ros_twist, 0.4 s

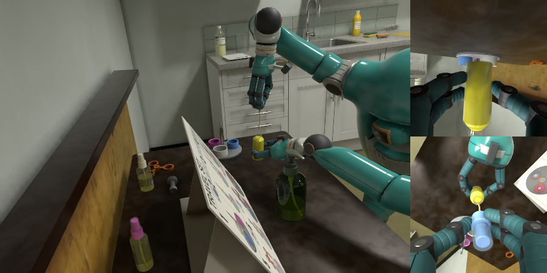R 417 -274 244, 5 -11 -99, 93 36 1, 13, tips 0 -15 144, 12 14 145, -12 17 147. L 420 -283 75, 4 -93 -36, 100 5 0, 28, tips 0 23 144, 12 -22 146, -12 -22 146. Base. Camera 1008 403 527, -45 -80 -39, -84 53 -11

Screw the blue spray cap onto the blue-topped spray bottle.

right_twist: {linear: {x: -0.001, y: -0.010, z: -0.090}, angular: {x: 0.00, y: 0.00, z: 0.00}}
right_gripper: {position: 0.000}
right_thumb: {thumb_x: 0.000, thumb_y: 0.000, thumb_z: 0.000}
right_index: {index_x: 0.000, index_y: 0.000, index_z: 0.000}
right_middle: {middle_x: 0.000, middle_y: 0.000, middle_z: 0.000}
left_twist: {linear: {x: 0.000, y: 0.000, z: 0.000}, angular: {x: 0.00, y: 0.00, z: 0.00}}
left_gripper: {position: 0.013}
left_thumb: {thumb_x: 0.000, thumb_y: 0.000, thumb_z: 0.000}
left_index: {index_x: 0.000, index_y: 0.000, index_z: 0.000}
left_middle: {middle_x: 0.000, middle_y: 0.000, middle_z: 0.000}
cmd_vel: {linear: {x: 0.000, y: 0.000}, angular: {z: 0.000}}
